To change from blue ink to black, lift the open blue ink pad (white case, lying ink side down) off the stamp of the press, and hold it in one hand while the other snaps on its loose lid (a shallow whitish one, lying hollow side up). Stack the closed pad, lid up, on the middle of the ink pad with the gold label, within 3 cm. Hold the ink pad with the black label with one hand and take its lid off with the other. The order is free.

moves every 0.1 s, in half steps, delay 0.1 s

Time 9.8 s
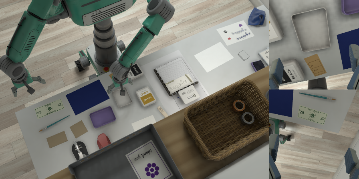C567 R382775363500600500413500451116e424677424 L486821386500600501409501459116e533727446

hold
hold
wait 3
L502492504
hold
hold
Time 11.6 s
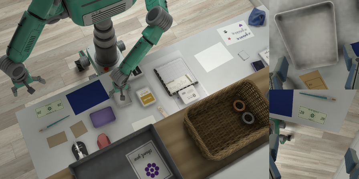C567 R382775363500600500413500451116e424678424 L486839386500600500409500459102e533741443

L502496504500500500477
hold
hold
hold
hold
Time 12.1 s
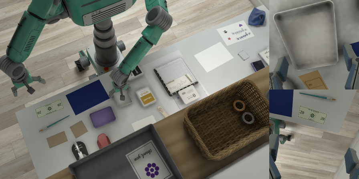C567 R382775363500600500413500451116e424678424 L486839386500600500409500459101e533741443

hold
hold
hold
R530504507510506492500 L500472502498500502500
R564512511521510485500 L500448502498498506500
R592518512529514479500 L502444502499492520500
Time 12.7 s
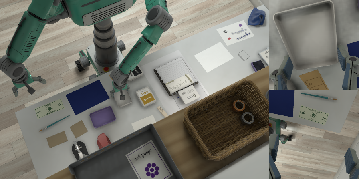C567 R385775363503600503412504453116e424678423 L486837386500600500409500459084e533739443

R609522516537520473496e510530452 L504452504501486534500
R617524517541522470500e508534446 L506454504500480544500
R620524515539522470494e500536446 L506452504500478548500
R619524517539522470500e494536446 L508448506500478550500
R617522517539520468500e492540446 L510448506498478550500
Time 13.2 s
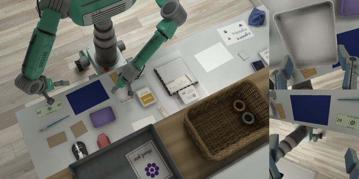C567 R414782366529590533410537476115e428685413 L487824386469595497420472447084e552736448

R618522515539522468500e492544444 L514450507498478550500
R618524515541522470497e494548444 L518450509498478550500
R618522515539522470500e494550444 L522452509498478552500
R618522515539522468500e496554448 L522454511500478550500
R618522515539522468500e498562448 L526456511500478550500
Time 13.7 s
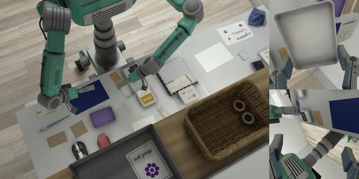C567 R446790370559560554424563513107e427696400 L491811388431570484455440434084e578746461

R618522515539524470497e502566450 L528456511498478550500
R617518519539524470500e506566456 L530458511498480550500
R613514524539522470500e510568460 L530458511498480550500
R603510530537520471500e511562468 L530460511498478550500
R593506532531518475500e515552479 L530460511498478550500
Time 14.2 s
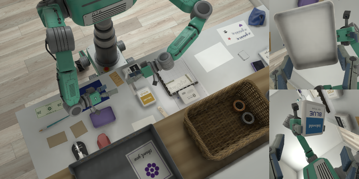C567 R478796374581519555449569552104e429712389 L499799390411533467500429429084e594767477

R575500533519514485500e520532493 L528464511498480546500
R557498530506506494497 L524470509499484538500
R531498521502502500500 L512482506497492522500
R508498506500502500497 L500492504
R498498500
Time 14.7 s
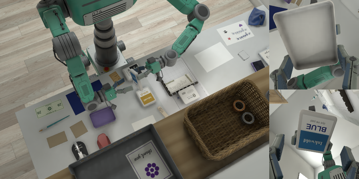C567 R497797382587500549463565566104e433719387 L506791392412500452536435433084e597788491

R496498500500500500500 L494498500500500500500
R498498502
hold
L498496502
hold
hold
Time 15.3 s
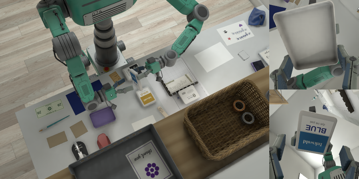C567 R497797382587500549463565566101e433719387 L506791392412499452537435433084e596789491

hold
hold
R498496502
R498494504
L496498502
R498496502
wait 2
R520498513498500502500 L500496502
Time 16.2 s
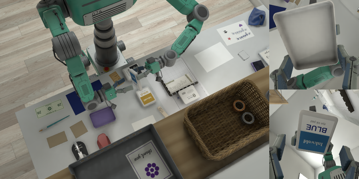C567 R497796382587500549463565566101e433719387 L505791392412499452537435433084e596789491

R539500524498502502500
R543500526498502502500e529504515
R533498521
R518496513
hold
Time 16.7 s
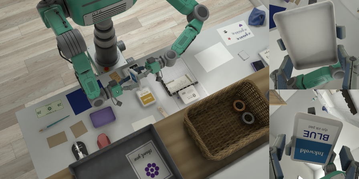C567 R505797386588502548463565566101e438718390 L505791392412499452537435433084e597789491

hold
R498498500500500500470
hold
hold
hold
hold
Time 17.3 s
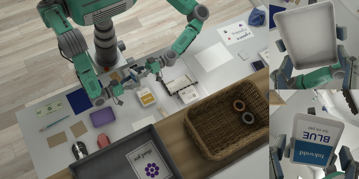C567 R506797387588502548462565566092e438718390 L506791392412499452537435433084e597789491

hold
hold
hold
L498498500500500500518
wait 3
L498496502
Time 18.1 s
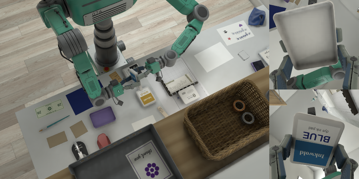C567 R506797387588502548462565566083e438718390 L506791392412499452537435433095e596789491

hold
L512496508
L537498521
L557500526508496492500
L563502524521492481500e541426534
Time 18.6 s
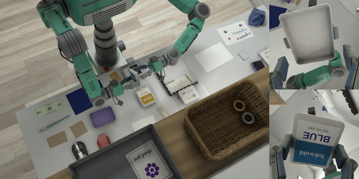C567 R506797387588502548462565566083e438718390 L511792395412500452537436433102e598788494

L565506515531490473500
L574510505537486467500
L582514495541484466500
L584516489541484466500
L583518481541484464500
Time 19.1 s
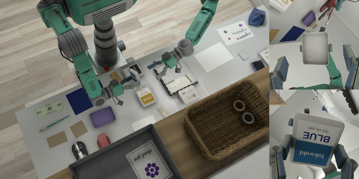C567 R506797387588502548462565566083e438718390 L532795396424539448531451419102e608758500

L581518475541486464500e470396461
L583518473541486464500e462418452
L585518473541484464500
R498496502 L585518473541484464500
L585520475541484464500
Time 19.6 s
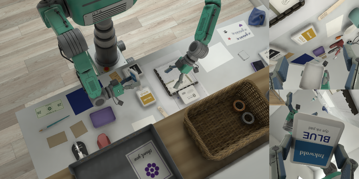C567 R506797387588502548462565566083e438718390 L557801390450578462531475408102e600732491

L585522475541486464500
L585528473541486464500e431508411
L577542475541486464500e428536405
L563562482541486464500e424562401
L539570487533488469500
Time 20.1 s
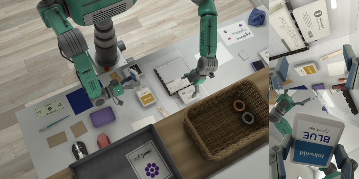C567 R506797387588502548462565566083e438718391 L581810383484598492541500409102e583728470

L512566494521492481500
L498548502510496490500
L494522504504500496500
hold
hold
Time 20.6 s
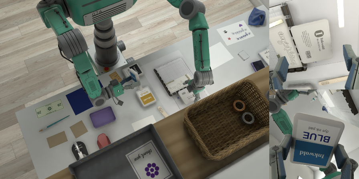C567 R506797387588502548462565566083e438718390 L585822381497600506546507412102e573740458

hold
hold
L502520508
L506540510498498498500
L506546510
L502536508
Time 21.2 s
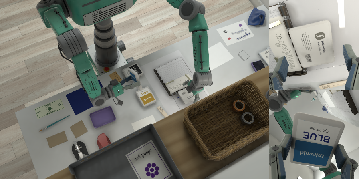C567 R506797387588502548463565566083e438718390 L585827382497600506547506412102e573742458

L498518506
hold
hold
L498496502500500500469
hold
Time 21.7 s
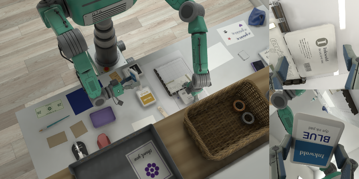C567 R506797387588502548463565566083e438718390 L586833383497600505547506412102e573744458

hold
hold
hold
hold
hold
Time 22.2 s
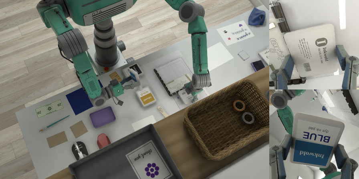C567 R506797387588502548462565566083e438718390 L586833383497600506547506412082e573744457

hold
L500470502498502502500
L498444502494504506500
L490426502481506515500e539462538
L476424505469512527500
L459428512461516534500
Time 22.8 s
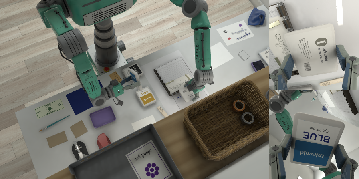C567 R506797387588502548463565566083e438718391 L585823383492600499544503410083e578737462

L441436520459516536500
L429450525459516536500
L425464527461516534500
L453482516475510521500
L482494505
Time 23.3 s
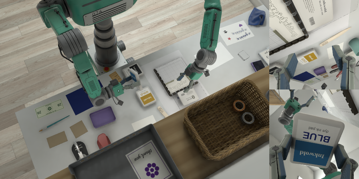C567 R506797387588502548462565566083e438718391 L570808387460586467533480408071e596731485

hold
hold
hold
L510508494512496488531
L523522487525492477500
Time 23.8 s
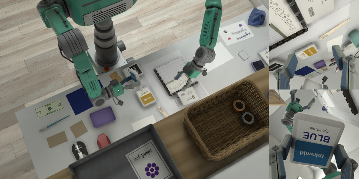C567 R506797387588502548462565566083e438718391 L568808388457583465532478408071e597732486

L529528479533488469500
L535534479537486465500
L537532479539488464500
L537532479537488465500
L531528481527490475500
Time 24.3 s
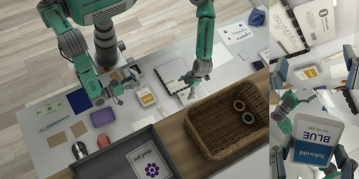C567 R506797387588502548462565566083e438718391 L577817383484598490538497408102e580730467

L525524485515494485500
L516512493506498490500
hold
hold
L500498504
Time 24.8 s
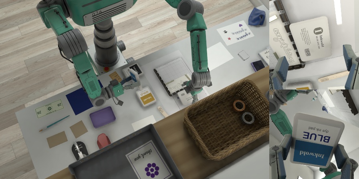C567 R506797387588502548462565566083e438718391 L582822379497600504543505410102e570739456

hold
hold
hold
L500496506
hold
hold
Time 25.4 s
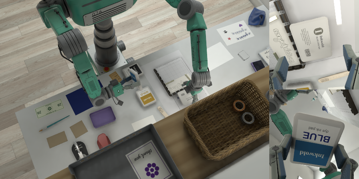C567 R506797387588502548463565566083e438718391 L582822379497600504542504410102e570738457

hold
L504520506
L510542510502500500500e502548490
L510548510e502550494
L504536508
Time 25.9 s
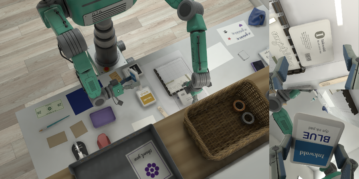C567 R506797387588502548463565566083e438718391 L584827380497600505542505410102e571742456

L498518506500500500500
L498504504
hold
L498496502500500500469
hold
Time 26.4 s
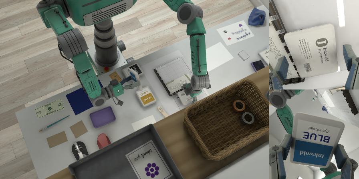C567 R506797387588502548462565566083e438718391 L584833381497600505543506410102e571746456

hold
hold
hold
hold
hold
hold
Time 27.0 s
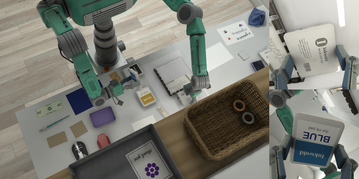C567 R506797387588502548463565566083e438718391 L584833381497600505543506410082e571746456

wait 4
L498494502
hold
hold
hold
L500470502498500500500
L498444502494502504500
L490428504481508515500
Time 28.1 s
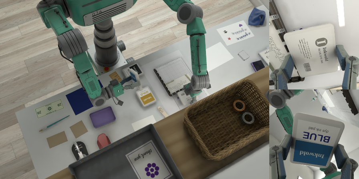C567 R506797387588502548462565566083e438718391 L584831380497600505543506410082e571744456

L478426507469512529500
L461428514463514535500e577462579
L445436522461516536500
L431448527458516538500
L421460531458516538500
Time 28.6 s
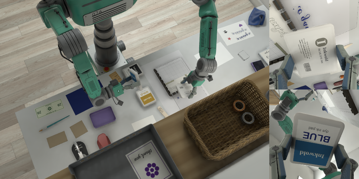C567 R506797387588502548462565566083e438718391 L576812383473594479533489406082e588730474

L417470533458516538500
L417474535460516538500
L417476535460516538500
L417474535458518538500e542602556
L417474533458518538500e532618547
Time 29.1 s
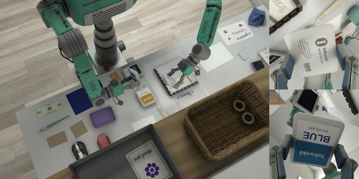C567 R506797387588502548462565566083e438718391 L555804391439565455528464411082e604740494

L417476531458516538500
L413478521458516538500
L411482513459516536500
L416484499461514534500
L424486489467512533500
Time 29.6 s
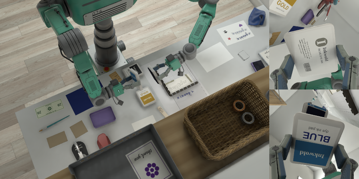C567 R506797387588502548462565566083e438718390 L532798397416521449531441425082e607770503

L433492481479508521500
L441496478490502510500
L464496487
L486498497
L498496502
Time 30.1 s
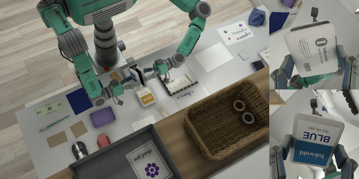C567 R506797387588502548462565566083e438718390 L516797393412498453537434434082e599787495

hold
hold
hold
L498498500
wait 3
R506494506496498508500
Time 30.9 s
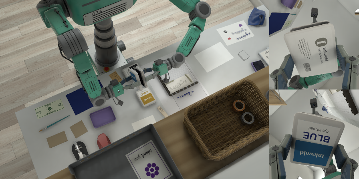C567 R506797387588502548462565566083e438718390 L516797393412498453537434434082e599787495

R514490511491498514500
R516490513492498510500
R514496513
R510498508
R504498504
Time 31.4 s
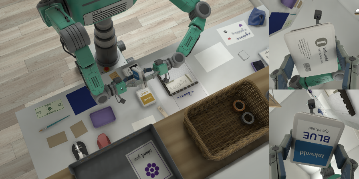C567 R509796389587510549457565562083e441714394 L516797393412498453537434434082e599787495

R500502502
R498508502
R498508502502502496500
R500504504504502494500
R502500504504502492500
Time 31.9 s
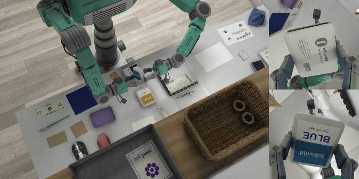C567 R510798389587509548458565563083e441716393 L516797393412499453536434434082e599787495

R504500506504502492500
R508496506502502494500e508516498
R512494508
R516494513500498500500
R519496515
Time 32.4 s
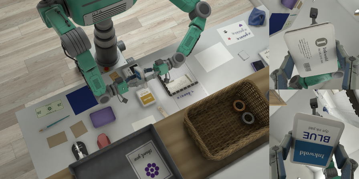C567 R512797390588502547464566566083e441719392 L517797393412498452537434434082e600787496

R521498517
R523498519
R521498519
hold
hold
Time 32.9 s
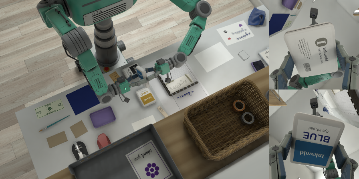C567 R514797391588502547464565566083e442719393 L519797394412498452537434434082e600787497

hold
R506496512
R496496506
R486496499 L476496495
R480496495e498502498
R484498497
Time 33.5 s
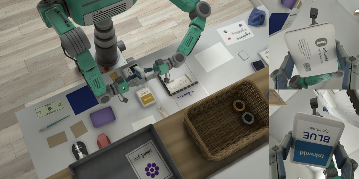C567 R512797390588502547463565566083e441719392 L517797393412498452537435434082e600788496

R492498500
hold
hold
L500498502500502500520
hold
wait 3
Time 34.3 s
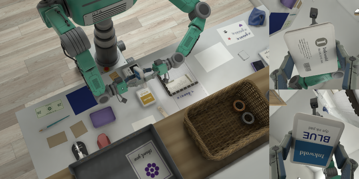C567 R511797390588502547463565566083e441718392 L516797393412498452537435434089e599788495

hold
Re483506485
Re449510466
Re426518453
Re420528451
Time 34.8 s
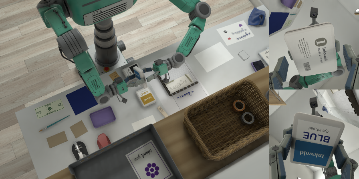C567 R511797390588502548463565566083e436719389 L516797393412498453537435434102e599788495

Re422534455
Re425538461
Re427544465
Re431550469
Re439550476
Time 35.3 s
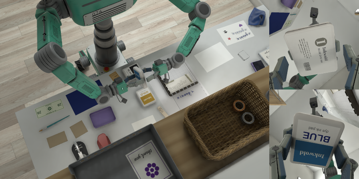C567 R511797390588502548463565566083e414728377 L516797393412498453537435434102e599788495

Re445554480
Re447560482
Re455560486
Re458558490
Re462558495 Le496508498
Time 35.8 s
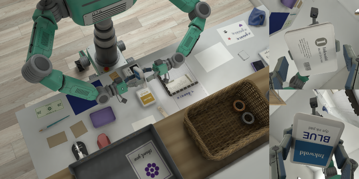C567 R511797390588502548463565566083e397742372 L516797393412498453537435434102e599787495

Re470558497
Re472554499
Re476552501 Le498500496
Re476550503
Re480554505
